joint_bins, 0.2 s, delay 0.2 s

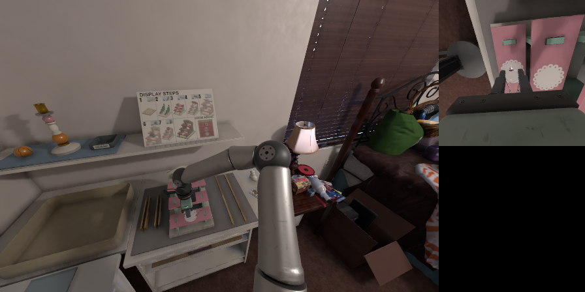R joints 30 48 66 111 -53 59 -29, 493 143 110, 0 0 -100, 100 -2 0, 26. Torso joints 469. Camera 19 125 745, 83 -24 -51, -28 -96 0

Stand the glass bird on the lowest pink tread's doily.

128 128 128 128 128 128 128 92 128
